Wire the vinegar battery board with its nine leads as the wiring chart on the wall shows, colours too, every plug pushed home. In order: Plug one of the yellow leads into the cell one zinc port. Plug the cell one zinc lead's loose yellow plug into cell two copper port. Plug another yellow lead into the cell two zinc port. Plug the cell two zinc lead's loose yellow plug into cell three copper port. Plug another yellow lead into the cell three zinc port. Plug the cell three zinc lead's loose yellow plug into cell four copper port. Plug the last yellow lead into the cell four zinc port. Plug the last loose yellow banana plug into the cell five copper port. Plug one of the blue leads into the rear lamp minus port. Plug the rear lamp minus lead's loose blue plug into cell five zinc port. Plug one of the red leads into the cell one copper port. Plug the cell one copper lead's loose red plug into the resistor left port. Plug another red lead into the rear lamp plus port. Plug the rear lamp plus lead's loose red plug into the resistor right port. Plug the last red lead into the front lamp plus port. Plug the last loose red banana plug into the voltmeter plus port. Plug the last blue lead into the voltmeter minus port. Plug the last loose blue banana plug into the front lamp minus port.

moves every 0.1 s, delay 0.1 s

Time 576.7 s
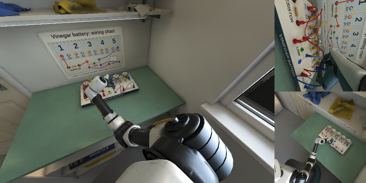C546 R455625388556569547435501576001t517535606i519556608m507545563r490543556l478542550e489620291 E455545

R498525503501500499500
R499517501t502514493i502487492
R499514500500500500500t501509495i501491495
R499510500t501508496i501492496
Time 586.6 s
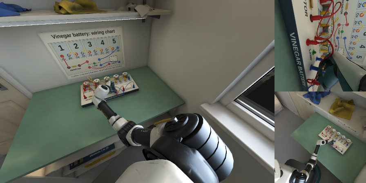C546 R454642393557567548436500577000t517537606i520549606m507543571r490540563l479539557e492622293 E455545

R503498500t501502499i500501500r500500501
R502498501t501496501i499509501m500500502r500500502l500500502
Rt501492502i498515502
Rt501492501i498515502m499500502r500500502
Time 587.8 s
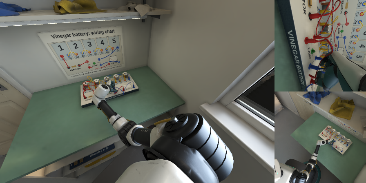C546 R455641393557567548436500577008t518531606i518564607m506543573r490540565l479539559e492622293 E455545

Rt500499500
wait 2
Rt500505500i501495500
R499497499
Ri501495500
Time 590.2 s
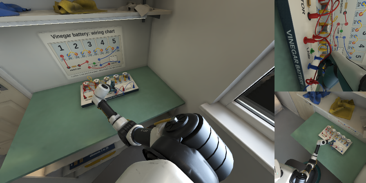C546 R455640393557567548436500577000t517537606i520552608m506543570r490541562l479539557e492622293 E455545

R500507497t502508496i499491494m500500499r499500499l500500499
R500507497
Rt503509497i501490494m500500499
Rt503509497r500500499
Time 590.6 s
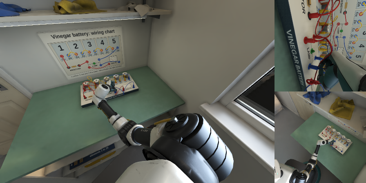C546 R455641394557567548436499577000t515539604i519552607m506543569r490541561l479540555e492622293 E455545

Rt504509496i502489493l500500499
Rt504510496m500500499r500501499
Rt504510495i502488492
Rt504511495i502487492
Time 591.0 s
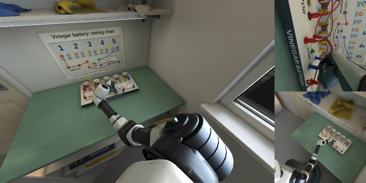C546 R455641394557567548436499577000t515540604i520552607m506543568r490541560l478540555e492622293 E455545

R500507497m500501499r500500499
R500510497t504512494i502487491
R500513497i503487491l501501499
R500514497t506512495i503486491m500500499
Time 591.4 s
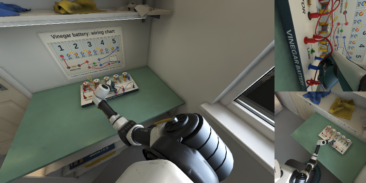C546 R455641394557567548436499577000t514541603i520551607m506544567r490541560l478540554e492622293 E455545

R500515496t507512494r500501499
R500516495t507513493
R500517495t507514493i503486491
R501518495t507514492i503485490m500500499r500500499l500500499
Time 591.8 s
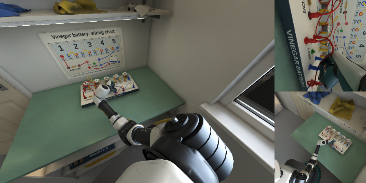C546 R454642395556567549436498577000t513542603i520549606m506544566r490542559l479541553e492622294 E455545

Rt507515491
R500515495i504483488
Rt508516490
Ri504483487r500501499
Ri504482487m500500499
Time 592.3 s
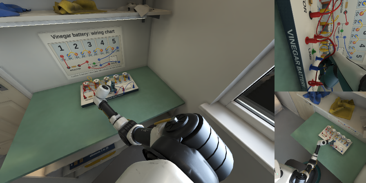C546 R455643395556567549436498577000t512543604i520549606m506544565r490542558l478541553e492622294 E455545

R499500499499500499500t508514491i504485489m500501500
R500500496t506503499i501497496m500499503r500499502l501499502
R500501494t504491502i498511501m500499507r500498506l500499503
R500500493500500499500t504486503i498517501m500499505r500498508l500500505
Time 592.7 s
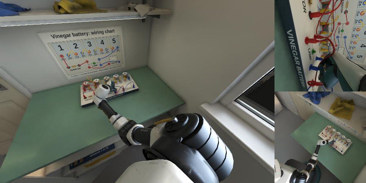C546 R455642394557567548436499577000t512543604i520549606m506544566r490542559l479540553e493622293 E455545

Rt504483504i497517502m500500503l500499505
R499499495t506486504i499508501m500500504r500500502
R497493497t502496500m500500504r500500501
R495489496t500501499
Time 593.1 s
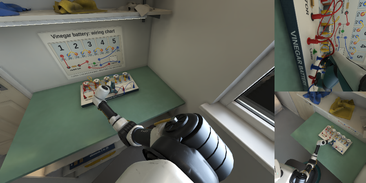C546 R455642393557567547436500577015t518525608i517566608m507543573r490540565l478539559e493622292 E455545

R502481498t499504497i500498499
R516471502500501500500t500507497i501495498m500500498r500500498l500500498
R532469510499502500500t500501500i500500501m500501500r499500500l500500501
R544475519499503501500i500501501m500500501r500500501
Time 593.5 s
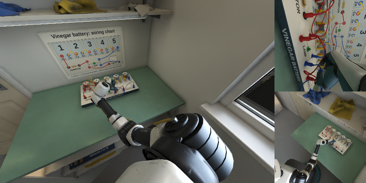C546 R459634393557567547437500577008t518530605i518563606m507543573r490540565l478539558e493622293 E455545

R551482524499504501500
R553484525499504501500
R541487518500503501500
R520492508
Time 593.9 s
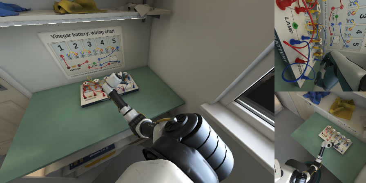C546 R479627403558569543441500580011t517528607i518565608m507543575r490540566l478539560e505622303 E455545

hold
hold
hold
hold
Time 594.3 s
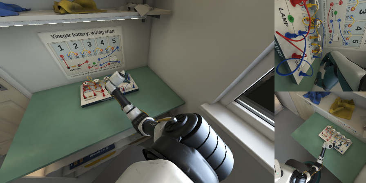C546 R482626404559569543441500581011t517528607i518565608m507543575r490540566l478539560e509622305 E455545

hold
R501499499
R501499499
hold
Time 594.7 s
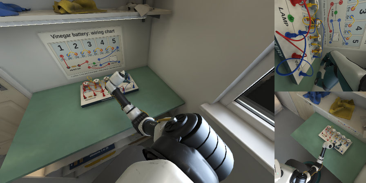C546 R482626404559569543441500581011t517528607i518565608m507543575r490540566l478539560e509622305 E455545

hold
hold
R521493511t499490501i498512500
R543487523501501500500t497484508i497521512
R555484528501500500500t499478516i498530518
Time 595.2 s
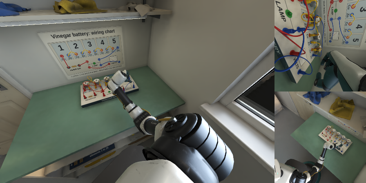C546 R488625408559569543441500581020t517523608i517572609m507543575r490540566l478539560e512622307 E455545

R554485525501499500500t499470514i500526512
R554484524501497499500t500475507i501514503
R552483523501496499500i500507499
R548484521501496499500
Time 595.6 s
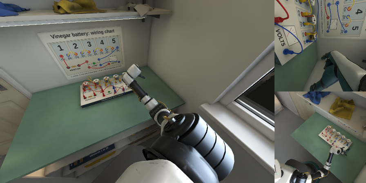C546 R510619419558568545439499579068t516490624i515603625m507543575r490540566l478539560e534617317 E455545

R542487518500497499500
R531490513500498499500
R519493508
R508496503
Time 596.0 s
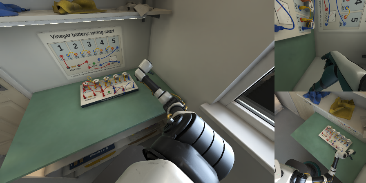C546 R526615427557567547436500577071t516488623i515604624m507543575r490540566l478539560e553607322 E455545

R502497500
hold
hold
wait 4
R499498498
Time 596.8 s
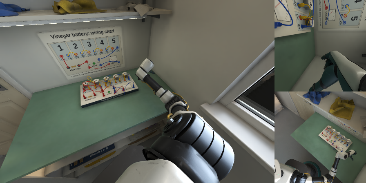C546 R527615427557567547436500577071t516488623i515604624m507543575r490540566l478539560e555605323 E455545

hold
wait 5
R499498499
hold
hold
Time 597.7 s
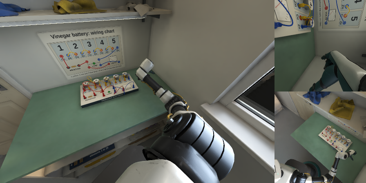C546 R527615427557567547436500577071t516488623i515604624m507543575r490540566l478539560e555606323 E455545

hold
hold
hold
hold
